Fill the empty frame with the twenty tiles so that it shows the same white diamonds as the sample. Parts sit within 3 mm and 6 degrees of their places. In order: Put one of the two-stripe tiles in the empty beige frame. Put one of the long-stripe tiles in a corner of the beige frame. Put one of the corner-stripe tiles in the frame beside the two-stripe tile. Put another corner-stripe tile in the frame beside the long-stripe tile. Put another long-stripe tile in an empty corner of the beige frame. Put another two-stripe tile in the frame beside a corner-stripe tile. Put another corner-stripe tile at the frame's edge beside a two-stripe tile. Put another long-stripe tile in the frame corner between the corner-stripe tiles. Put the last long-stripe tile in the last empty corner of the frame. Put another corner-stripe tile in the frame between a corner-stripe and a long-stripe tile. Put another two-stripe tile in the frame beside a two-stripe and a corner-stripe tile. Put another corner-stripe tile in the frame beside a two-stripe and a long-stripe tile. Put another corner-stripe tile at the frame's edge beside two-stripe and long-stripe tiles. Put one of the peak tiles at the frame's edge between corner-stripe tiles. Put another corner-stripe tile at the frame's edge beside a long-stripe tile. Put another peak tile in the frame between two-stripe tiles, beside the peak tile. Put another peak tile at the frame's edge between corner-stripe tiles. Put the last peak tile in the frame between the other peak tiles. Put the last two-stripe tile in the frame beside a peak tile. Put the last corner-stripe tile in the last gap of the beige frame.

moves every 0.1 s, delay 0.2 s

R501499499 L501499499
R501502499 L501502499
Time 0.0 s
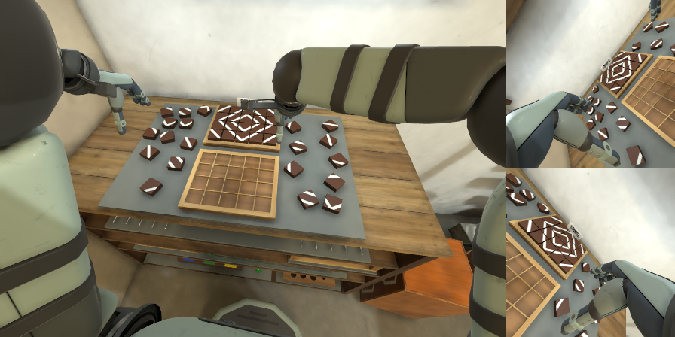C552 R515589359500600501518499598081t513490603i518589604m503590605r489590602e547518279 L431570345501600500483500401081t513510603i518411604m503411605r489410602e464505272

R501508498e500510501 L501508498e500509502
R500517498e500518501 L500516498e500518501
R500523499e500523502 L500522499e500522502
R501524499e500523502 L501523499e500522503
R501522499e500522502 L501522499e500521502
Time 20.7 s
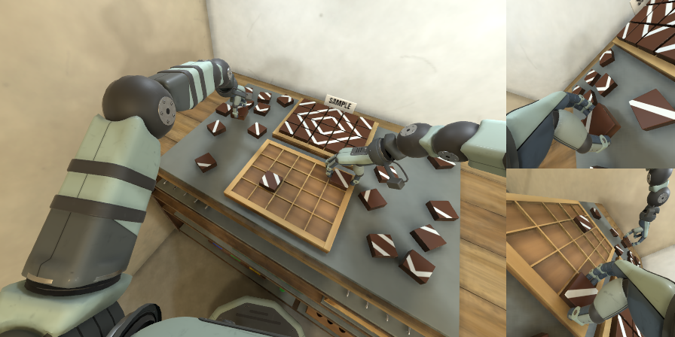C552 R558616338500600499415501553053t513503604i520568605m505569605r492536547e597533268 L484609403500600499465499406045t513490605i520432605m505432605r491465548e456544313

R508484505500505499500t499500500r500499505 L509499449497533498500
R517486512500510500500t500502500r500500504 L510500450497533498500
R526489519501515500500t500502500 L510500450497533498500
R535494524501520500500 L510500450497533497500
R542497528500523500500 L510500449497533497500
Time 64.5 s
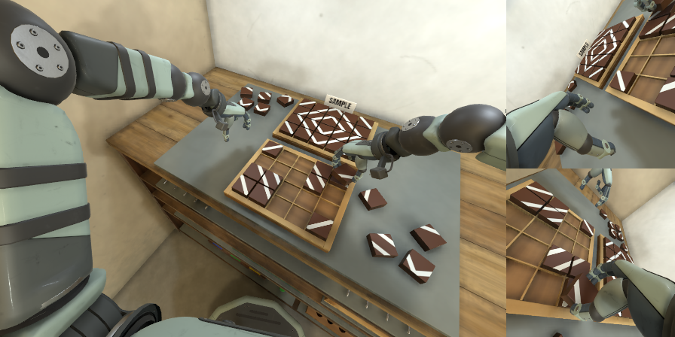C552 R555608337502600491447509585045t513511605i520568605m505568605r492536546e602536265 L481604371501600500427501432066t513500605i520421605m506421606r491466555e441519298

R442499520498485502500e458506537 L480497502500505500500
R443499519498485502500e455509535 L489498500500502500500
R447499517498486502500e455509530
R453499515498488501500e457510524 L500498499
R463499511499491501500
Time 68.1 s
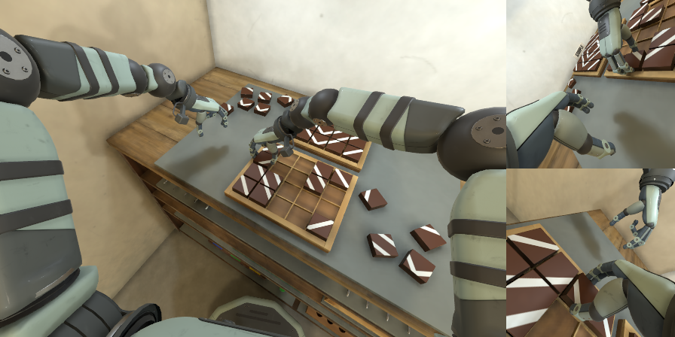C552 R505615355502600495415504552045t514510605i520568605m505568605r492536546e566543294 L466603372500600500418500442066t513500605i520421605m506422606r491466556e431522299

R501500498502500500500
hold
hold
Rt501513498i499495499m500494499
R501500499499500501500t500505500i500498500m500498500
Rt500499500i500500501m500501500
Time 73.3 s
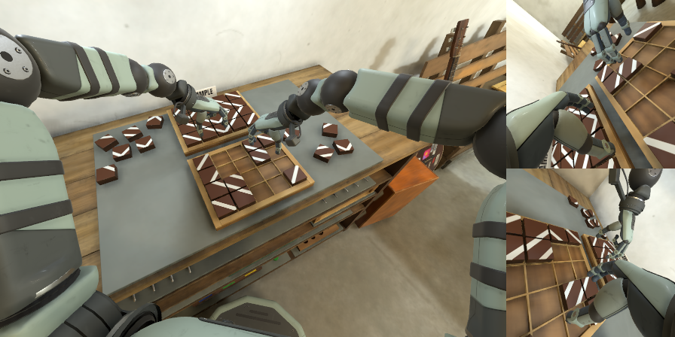C552 R505602355499600500415500552065t513500605i520578606m506578605r492534555e569536290 L466603372500600500418500442066t513500605i520421605m506422606r491466556e431521299

R502500502500504500500 L495500500500497500500
R506501505500508500500 L489500501500492500500
R510502510500514500500 L480500503500487500500
R513503515500519500500 L472501504500482500500
R516505520500525500500 L464502506500476500500
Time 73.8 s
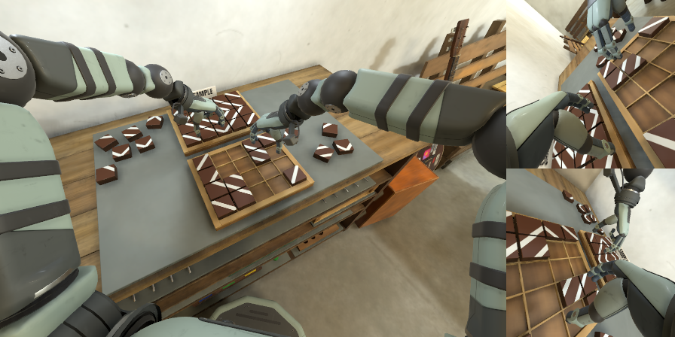C552 R506602357500600500419500559065t513500605i520578606m506578605r492534555e569536289 L462603373500600500423500436066t513500605i520421605m506422606r491466556e431521298

R519506524500529499500 L457503508501472500500
R521506526500532499500 L453503509501469501500
R522505528501534499500 L450503510500468501500
R522505528501535499500 L450502510500467500500
R522506528500534500500 L450503510500467500500
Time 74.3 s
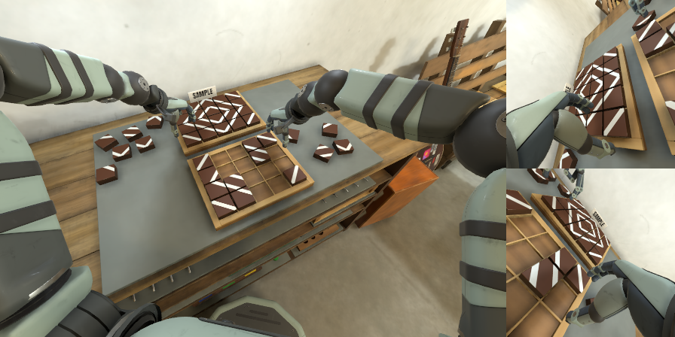C552 R516605370500600499460501591065t513500605i520578606m506578605r492534555e566537291 L440605378500600500463500407066t513500605i520421605m506422606r491466556e427519295

R521508526500531500500 L450503510500467501500
R519510522501528499500 L451502509501467501500
R514512516501522499500 L452502509501467500500
R510512511501515499500 L452502509500468500500
R506510505500508500500 L455505508500470500500
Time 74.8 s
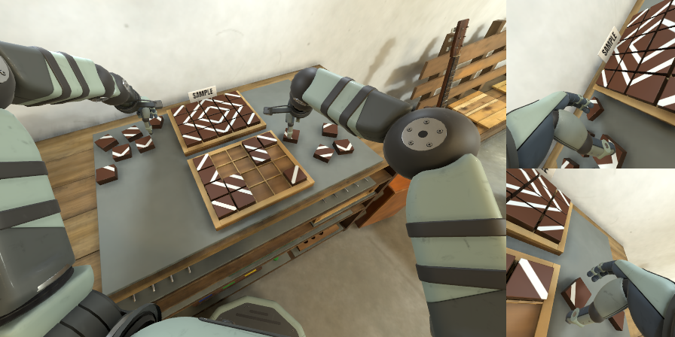C552 R527610384500600500517500599065t513500605i520578606m506578605r492534555e551545297 L413607384500600500525500403066t513500605i520421605m506422606r491466556e426522297

R503507501500503500500 L462509507500474501500
L472513505500481501500
L482514503501487501500
L491512500501493500500
L497508499
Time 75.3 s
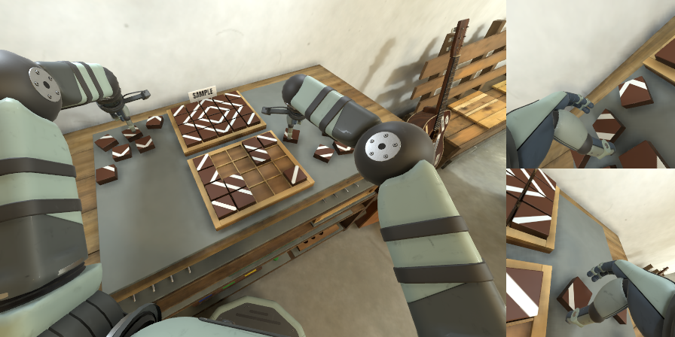C552 R529614387500600500527500596065t513500605i520578606m506578605r492534555e544552299 L392612388500600499566500425066t513500605i520421605m506422606r491466556e426532305

L500503499
L501500499500500501500
hold
hold
L501505499t500497500i500503500m500503500
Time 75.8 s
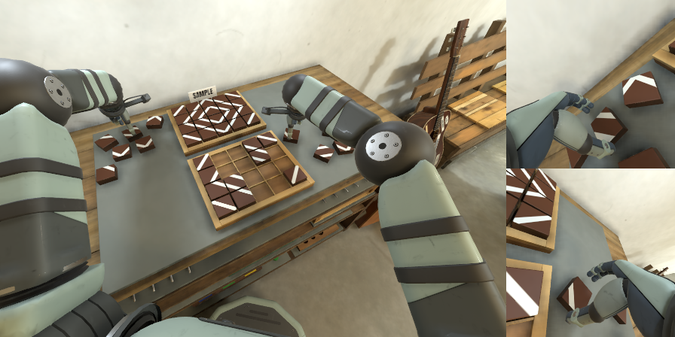C552 R529614387500600500527500596065t513500605i520578606m506578605r492534555e544552299 L390616388500600500569500428066t513500605i520421605m506422606r491466556e425536307

L502511499t500496500i500505500m500504500
L502512499t500496500m500504500
L501509499t500496500i500505500m500505500
L501505498t500496500i500505500m500505500
Lt500496500i500505500m500505500
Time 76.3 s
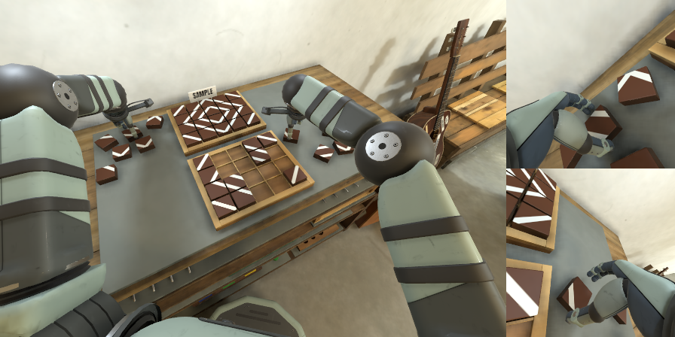C552 R529614387500600500527500596065t513500605i520578606m506578605r492534555e544552299 L390620389500600500569500428057t513496605i520426605m506426606r491466556e426538309

Lt500496500i500505500m500505500
Lt500496500i500505500m500506500
Lt500501500i500505500m500501500
Lt500495500i500502500m500502499
Lt500487499i500503499m500505498r500500498
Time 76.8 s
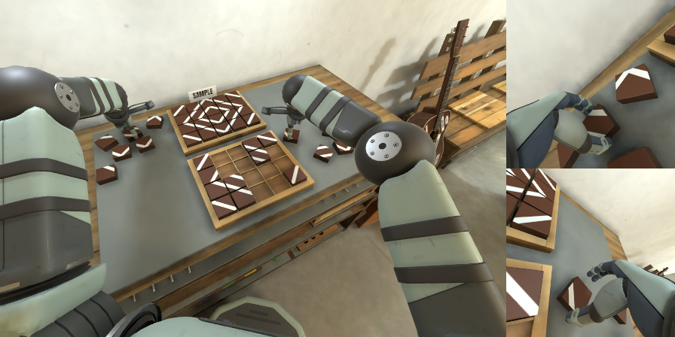C552 R529614387500600500527500596065t513500605i520578606m506578605r492534555e544552299 L390621388500600500569500428048t513493605i520433606m506433606r491466556e425539309

Lt501481498i500505499m500507498
Lt501483498i499506499r500500497
Lt501483498i499509499m499509498
L501498499r500500498
L501494499r500500498
L501489498
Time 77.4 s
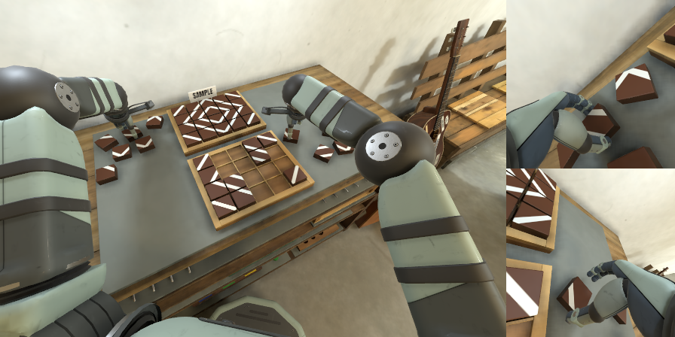C552 R529614387500600500527500596065t513500605i520578606m506578605r492534555e544552299 L390621388500600500569500428046t513491605i520433605m506433605r491466553e425539309

L503483497500502500500r500500498
L507479495500504500500
L517476491500510501500r500499498
L527477486500516502500
L539483480499523503500
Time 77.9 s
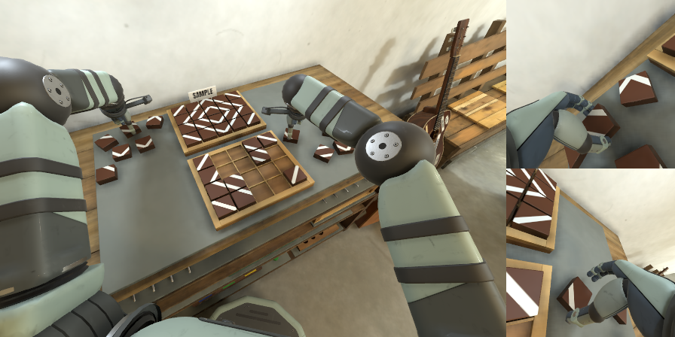C552 R529614387500600500527500596065t513500605i520578606m506578605r492534555e544552299 L392615388500600500567500426045t513491605i520433605m505433605r491466550e426534307

L547491476499528504500r500499499
L551496474499530504500
L551498474498530503500
L551499475497530503500r500499499
L551500475497530504500
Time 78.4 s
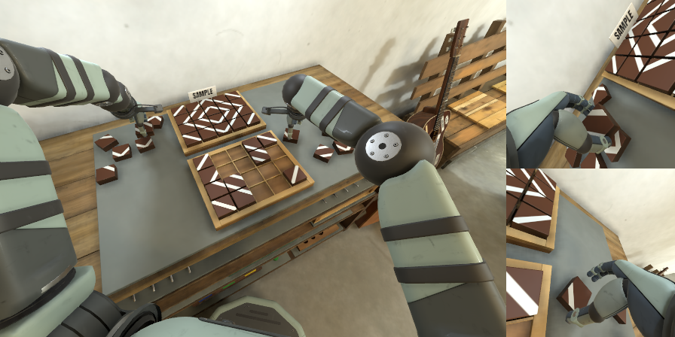C552 R529614387500600500527500596065t513500605i520578606m506578605r492534555e544552299 L412608378494600500529502404045t513491605i520433605m505433605r491465548e429519295

L552500474497531504500
L552499474496531503500
L551499475496530503500
L550499474496530504500
L551499474495530504500e512497498
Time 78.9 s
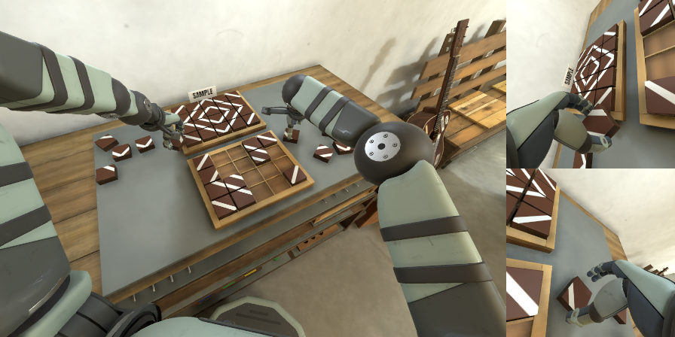C552 R529614387500600500527500596065t513500605i520578606m506578605r492534555e544552299 L440608365487599501472497404045t513491605i520433605m505433605r491464547e434512288

L551499475494529504500
L547500477495527503500
L542500479495524502500
L533500483496519502500
L525500487497514502500
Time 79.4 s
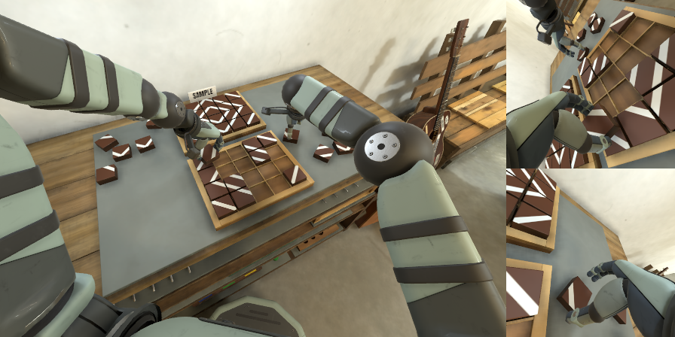C552 R529614387500600500527500596065t513500605i520578606m506578605r492534555e543552299 L469608350480598501424485437045t513491605i520433605m505433605r491464547e443510286

L516500491498509501500
L508500495499505500500
L504499498
hold
L500499499
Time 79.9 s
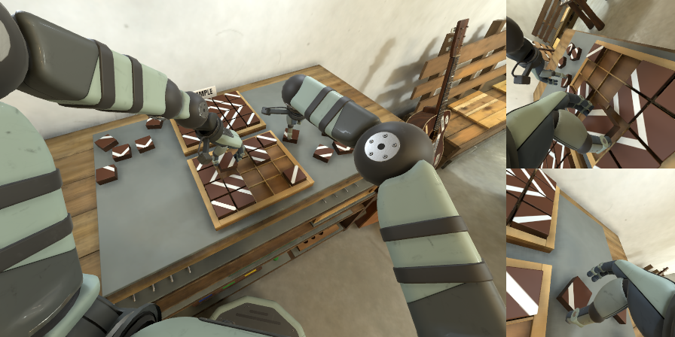C552 R529614387500600500527500596065t513500605i520578606m506578605r492534555e543552299 L478609346478598501413481454045t513491605i520433605m505433605r491464547e446510286

hold
hold
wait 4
R502505498500502500500t500502500i500497500m500497500 L501505499498500502500
R503511497t500504500i500496500m500495500 L501511500497501503500
R502513497i500496500m500495500 L501512501t500483497
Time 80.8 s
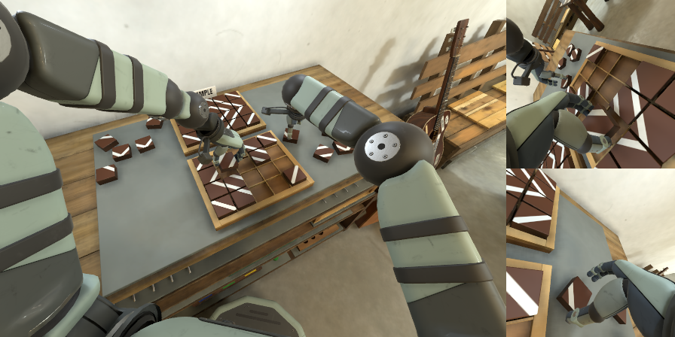C552 R529615387500600500528500596064t513501605i520577606m506578605r492534555e543552299 L478609346477597500413480454045t513491605i520433605m505433605r491464547e447510287

R501509498501501501500t500504500i500496500m500495500 L500510500499500501500
R500504498t500504500i500496500m500495500 L499507499
R500500497500500500500t500504500i500496500m500495500 L500506498
Rt500504500i500496500m500495500 L502503498
Rt500504500i500495500m500495500 L504501498
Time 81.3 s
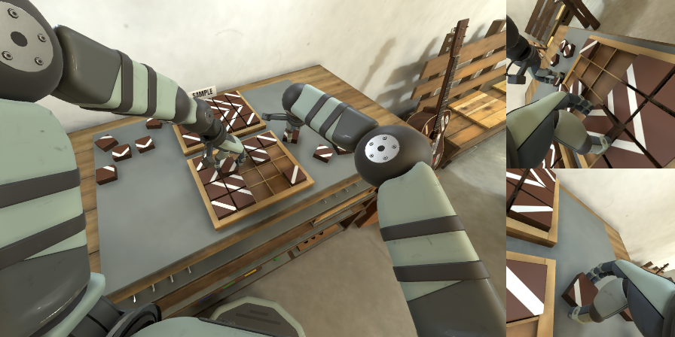C552 R529619386500600500529500596051t513507605i520570606m506570605r492534555e545554299 L478615346475597498414477455045t512491604i520433605m505433605r491464547e449513290

Rt500499500i500495500m500499500 L503501499497500498500
Rt499500500i499500500m500499500 L501502500494499497500
Rt500507499i499498499m500497499r500500499 L500503500493499496500
R501500499t501515499i499496500m500494499r500500497 L500502500495500497500
Rt501517498i500493499m500492498 L500501500497500499500t501482498i500507499m501507499
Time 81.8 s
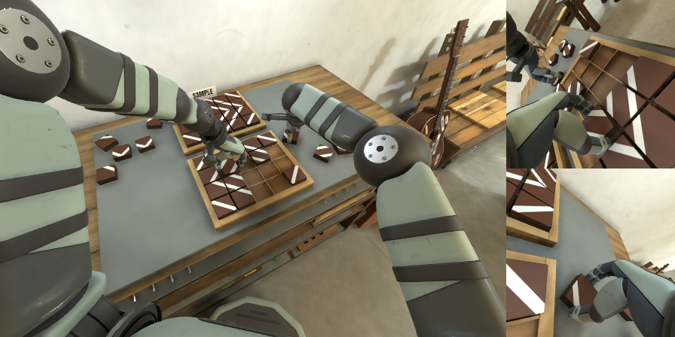C552 R529619386500600500529500596049t512506605i520567606m506567606r492534555e544554300 L479616346478597492413477456045t512491604i519434605m505434605r491464547e448514292

hold
Rt501517498i500491499m499490498r500500498
Rr500500498
R501498498r500500498 Lt500487499i499505500m500505500
R501495498r500500498 Lt500495500i500502500m500502500
R501490498 L501500498501500500500t500501500i500499500m500499500
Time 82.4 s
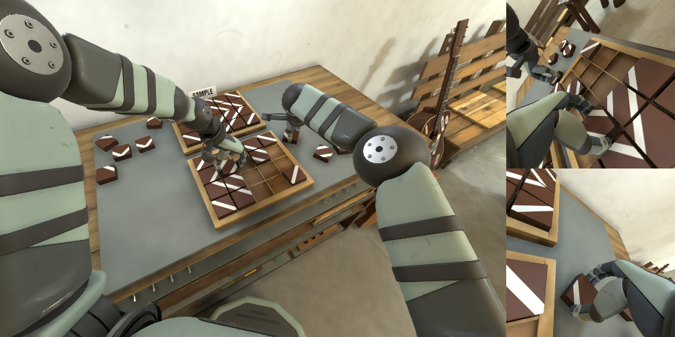C552 R529619387500600500529500596045t513509604i520567605m505566605r492534551e544554300 L479616346480597488413477456045t513492604i520434605m506434605r491464547e446516294

R499485496501497500500i499492499r500500498
R497482492502494500500 L501498499i500499500m500499500
R493481485504488500500e526481495 L501497499t501500500i500499500m500499500
R488481479505482499500m500491498r500501499 L501496499t500502500i500497500m500497500
R484485472507475498500 L501492499t500506500i500493500m500493500r500501502
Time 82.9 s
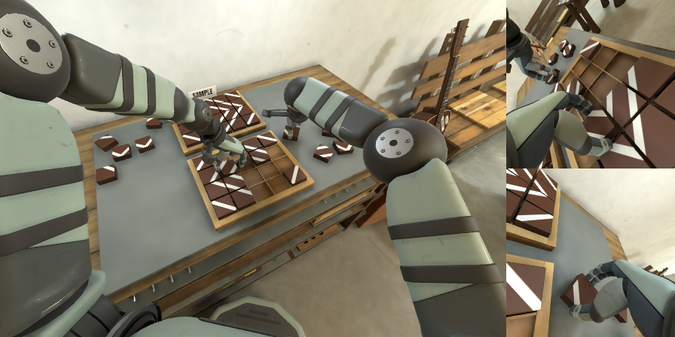C552 R529614385500600501525499597045t513509604i520567605m505566605r492534549e547549298 L479616346480597489413478456049t512494604i520433605m506433605r491464547e446516294

R479491466508470498500 L500488499t500508500i500490500m500490500r500501504
R479495465508470497500 L495486500501497500500t500505500r500501504
R481498469507474496500t500517498r499501499 L487486502502493500500t500501500r500501505
R485499476505480497500 L476488506503487500500r500501504
R489500483504485498500 L465491510504482500500r500501503
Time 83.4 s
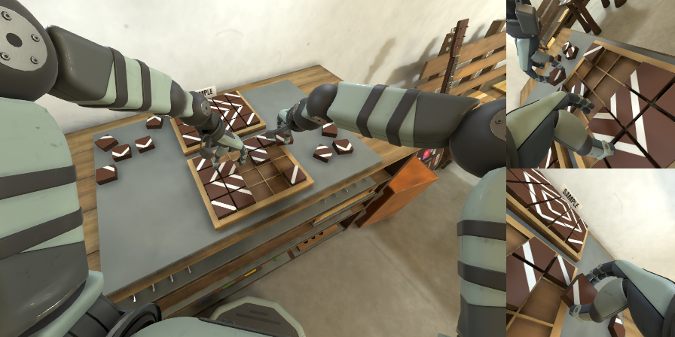C552 R519607371501599515479485597045t513509604i520567605m505566605r492535548e566537291 L478612347480597489414478455066t513501604i520423605m506423605r491465550e444514292

R494500489502490498500 L455495512506476500500t500499500r500500502
R496499494501494499500 L449497514507472500500r500500501
R498499497 L446498514507471500500
L445499514506470500500
L445499515506470500500
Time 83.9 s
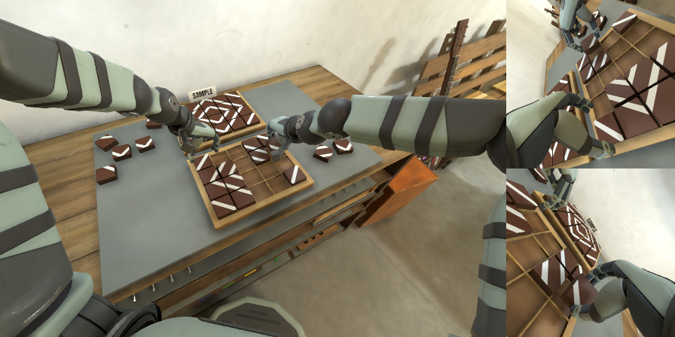C552 R514607364501598522454481587045t513509604i520566605m505566605r491536547e572535288 L458608353484598491437483424066t513500604i520422605m506422605r491466555e437510286

R501499499 L446499515506470500500
L446499515505470499500
L446499514505470499500
L447499514505470499500
L447499515505470499500
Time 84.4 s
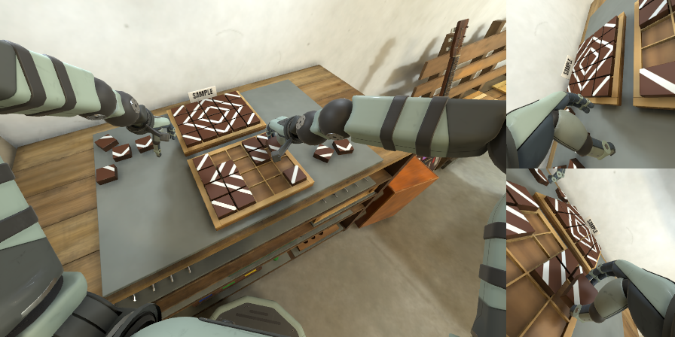C552 R514607363501598522454481587045t513509604i520566605m505566605r491536547e572535288 L429608361490599494488493401066t513500604i520422605m506422605r491466555e429511286

L447499515504470499500
L447498514504470499500
L447499514504470498500
L448500514503471498500
L452503513502473498500
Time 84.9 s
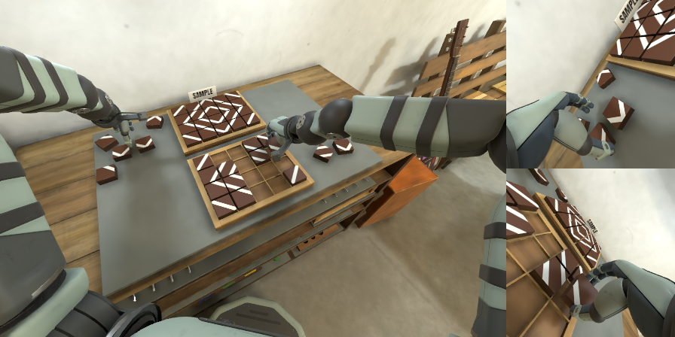C552 R514607363501598522454481587045t513509604i520566605m505566605r491536547e572535288 L399608370495600497543500410066t513500604i520422605m506422605r491466555e424517292

L458507511502476498500
L470513508502483499500
L481516504501489500500
L491512501501494500500
L498508499
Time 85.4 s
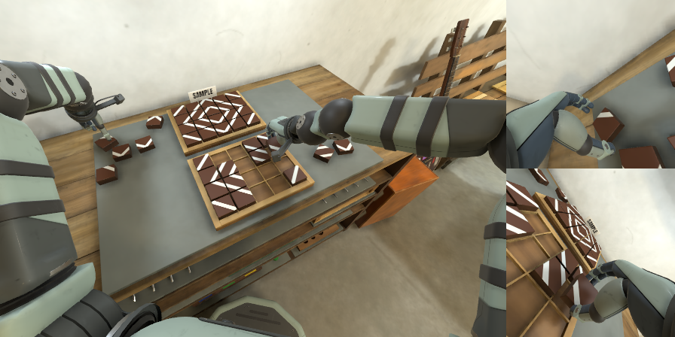C552 R514607363501598522454481587045t513509604i520566605m505566605r491536547e572535288 L375612377500600500579500439066t513500604i520422605m506422605r491466555e420530302

L501503499
hold
hold
hold
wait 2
R500504500501500499500 L502504499t500495500i500504500m499504500
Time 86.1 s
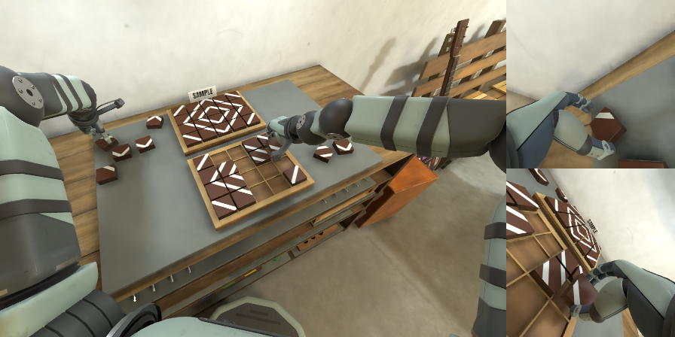C552 R514607363501598522454481587045t513509604i520566605m505566605r491536547e572535288 L373616377500600500582500443066t513500604i520422605m506422605r491466555e419534304

R499509502501500498500 L502509499500501501500t500494500i500505500m499505500
R500511502 L501510499t500494500i500505500m500505500
R501510501 L500508499t500494500i500505500m500505500
R501508499 L501504498t500495500i500505500m500505500
R501505498 L501500498500500500500t500495500i500505500m500505500
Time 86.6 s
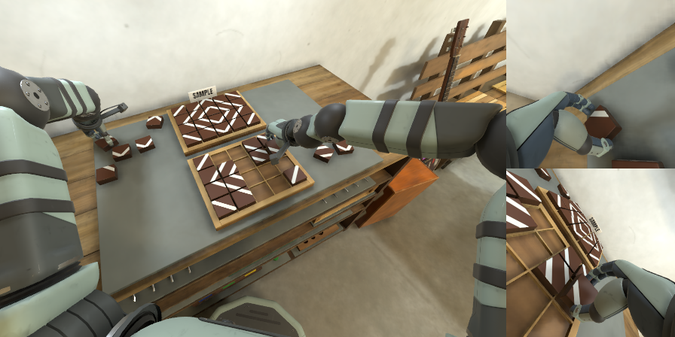C552 R514612364503597523454481587045t513509604i520566605m505566605r491536547e571537290 L373621378499600500582501442053t513493604i520428605m505428605r491466555e419537305

R500502496 Lt500495500i500505500m500505500
R500501495500500501500 Lt500497500i500501500m500501500
R501501496498499504500 Lt500490499i500503500m500503499r500500499
R502503498497499506500 Lt501484498i500506499m500506498r500500497
R503503498497499506500e511512502 Lt501483498i499507499m500507498
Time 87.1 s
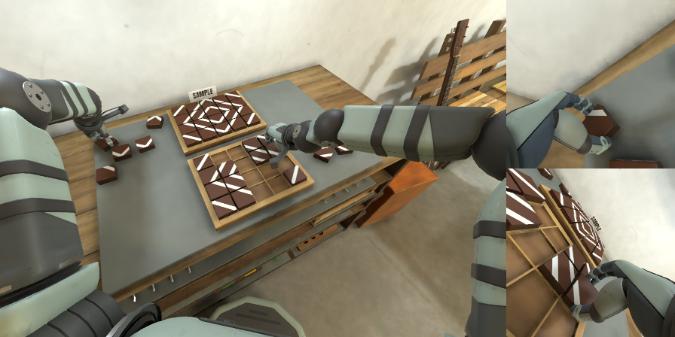C552 R514613364501597523454481587045t512509604i520567605m505566605r491536547e571538290 L373621377500600500582500442048t513491604i520431605m505431605r491466555e419537306

R503502498497499506500 Lt501483498i499509499m500509499
Lr500500498
Lr500500498
Lr500500498
hold
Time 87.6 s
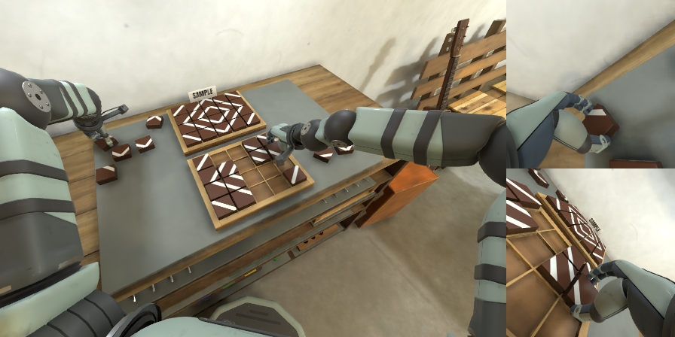C552 R514614364492598519455480587045t512509604i520567605m505567605r491536547e576541290 L373621377500600500582500442045t513489604i520432605m505432605r491466551e419537305

Rt501512499i500493500m500492499 L501497499r500499498
R501501497499500500500t500504500i500498500m500497500 L501494499
R501501497499500501500t500499500i500500499m500500499 L501489498
R500500497i500500499m500500499 L504483497500502500500r500499498
Rt500499500i500501500m500500499 L509479497500505501500
R500498498t500499500m500501500 L520476495500511502500
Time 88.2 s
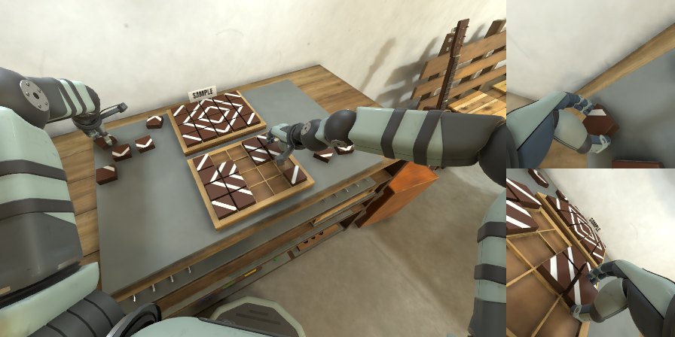C552 R514614364492598518455480587047t512509605i520568605m505568606r491536547e576542290 L373619377500600500582500442045t513489604i520432605m505432605r491465549e419536305

R501497498t500497500i500502500m500502500 L532477492500518502500
R501493498t500494500i500506500m500507500r500499502 L545483490499525503500
R502489499t501492500i500508500m500509500r501498505 L553491488498531503500
R508488504499502500500t501495500m500506500r501498506 L557497488498533503500
R516489509498506500500 L557499488498533503500
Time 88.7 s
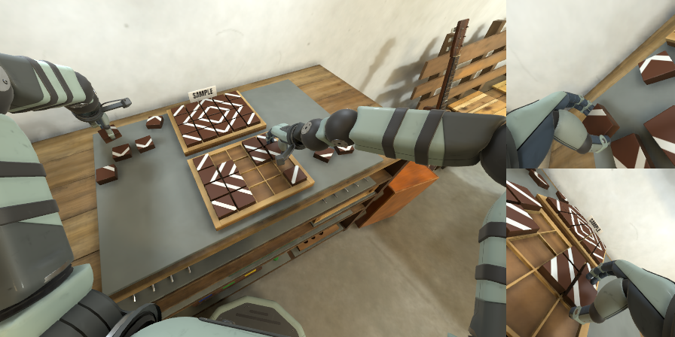C552 R514613364491598518455480587054t512505605i520572605m505572605r491536547e576541290 L386609375496600500564502423045t513489604i520432605m505432605r491464547e423523297

R526491515496510500500r500500504 L557500488498534503500
R536494520495514501500 L558499488497534504500e506491492
R546498526494518500500 L558499488496533504500e508493495
R553500531494521500500 L557499488496533503500
R556500532494522499500 L557500488496533503500
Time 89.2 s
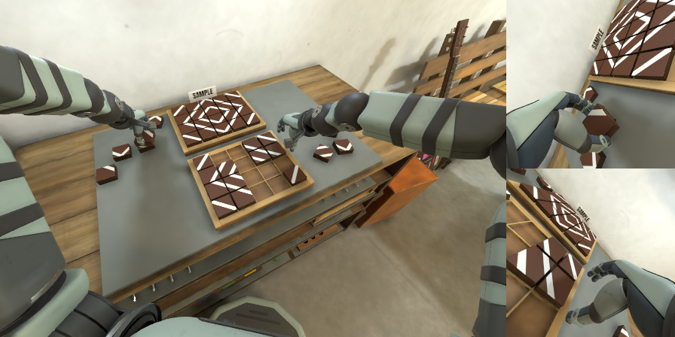C552 R524608370493599513468485593065t513500605i520578605m505578605r492534555e577539289 L417608369490599501505501400045t513489604i520432605m505432605r491464547e427515289

R555500532494522498500 L557499488495533504500
R550501529494520498500 L556500487495532504500
R543504525495518498500 L554500488495531503500
R533508519497514498500 L551500489494530503500
R523512512499510499500 L546499490494527503500
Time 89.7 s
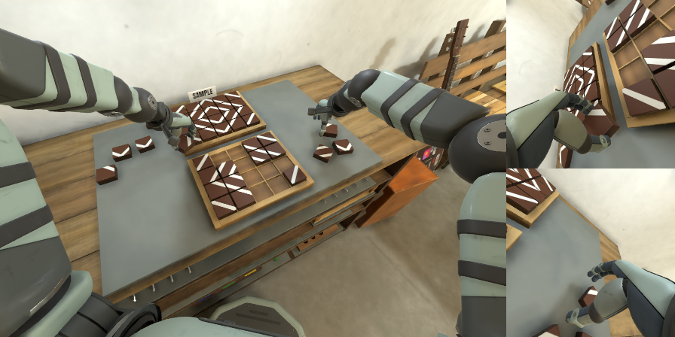C552 R553609387497600503506498600065t513500605i520578605m505578605r492534555e569546294 L447608363483598501447492416045t513489604i520432605m505432605r491464547e435512289

R513511506500505499500 L537499491496521502500
R506507501500502499500 L528500492497516501500
R502503498 L518500495498510501500
L510499497499506500500
L504499498499502500500
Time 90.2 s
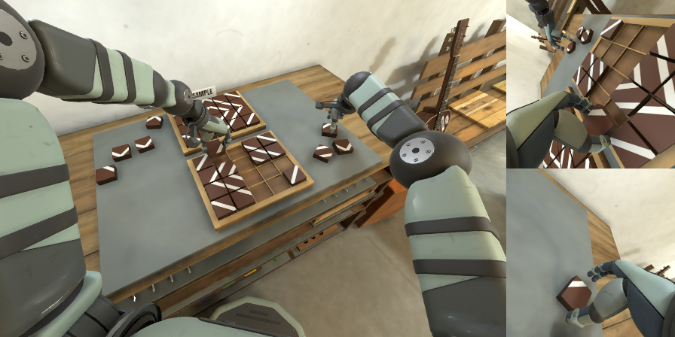C552 R564614393499600499522501598065t513500605i520578605m505578605r492534555e559557300 L469608358478598501416482449045t513489604i520432605m505432605r491464547e443514291

hold
L500500499500500500500
hold
L500499499
Lt502483498m499508498
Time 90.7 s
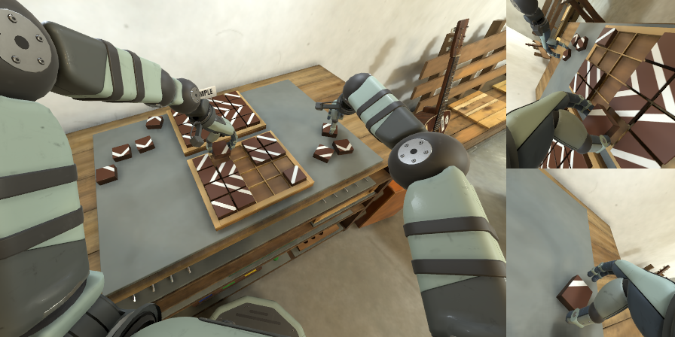C552 R564615393499600499522501598065t513500605i520578605m505578605r492534555e559557300 L472609358478598501413481454045t513489604i520432605m505432605r491464547e445514292

R499499497
L499499499
hold
R500499497
L500499499
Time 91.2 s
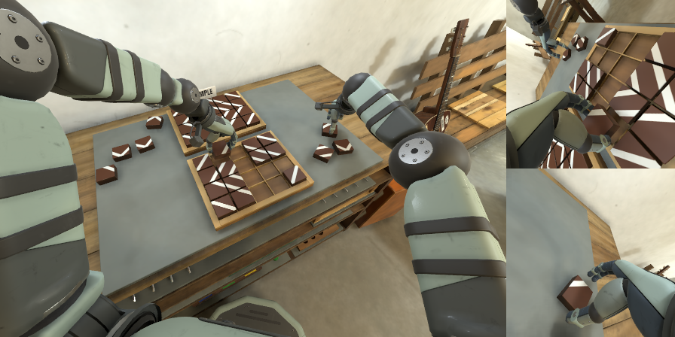C552 R564615393499600499522501598065t513500605i520578605m505578605r492534555e559557300 L472609358478598501413481454045t513489605i520432605m505432605r491464547e445514292

hold
hold
L500499499
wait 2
L500505499500502501500t500483497
L500510499499503501500
L499512499
L499511499
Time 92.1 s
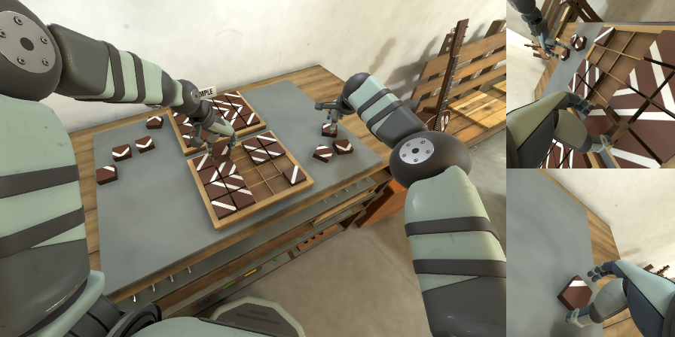C552 R564614393499600499522501598065t513500605i520578605m505578605r492534555e559557300 L472610358477597501413480456045t513489605i519432605m505432605r491464547e445515293

L499508499
L500505498
L503502498
L504501498
L503501499497500498500
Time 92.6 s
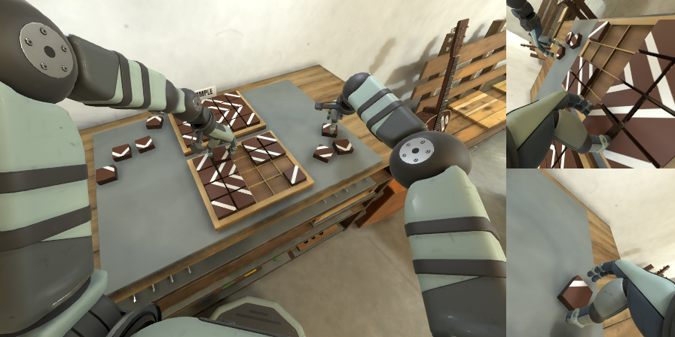C552 R564615393499600499522501598065t513500605i520578605m505578605r492534555e559557300 L472615358477597501412480456045t513489604i520432605m505432605r491464547e445517296

L501502500494500496500
L500503501493500496500
L499502501494499497500
hold
L500501500499500500500
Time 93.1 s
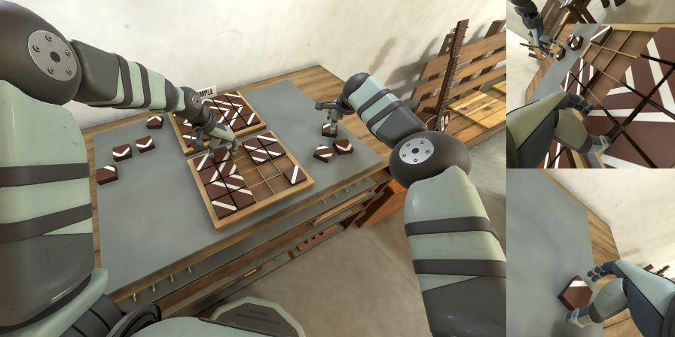C552 R564614393500600499522501598065t513500605i520578605m505578605r492534555e560557300 L472616358482598493411481458045t513490604i519433605m504433605r491464547e443520299

hold
L501499499t499482498i500507500m501506499
Lt499486499i500505500m501505500
Lt500495500i500502500m500502500
Lt500501500i500500499m499500500
L501499499501500500500i500499500m499499500
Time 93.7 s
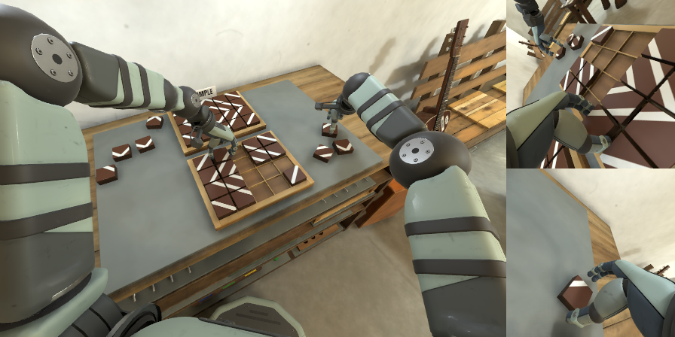C552 R564614393499600499522501598065t513500605i520578605m505578605r492534555e560557300 L472616358482598491412480458046t513491605i520432605m505432605r491464547e442521300

hold
L500498499t500500499i500498500m500498500
L500497499t500502500i500497500m500497500
L501493499t500506500i500494500m500493500r500501502
L500489499t500507500i500492500m501492500r500501504
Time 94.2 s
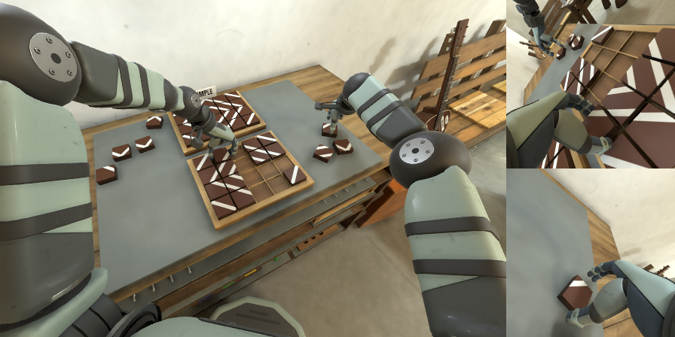C552 R564615393499600499522501598065t513500605i520578605m505578605r492534555e559557300 L472616358482598492412481457050t513493604i520430605m504431605r491464547e442521299

L495486502501498500500r500500505
L488485506501494500500t500502500r500501505
L477487514502489499500r500501504
L467491521504484499500m500499500r500501503
L458495528505479498500
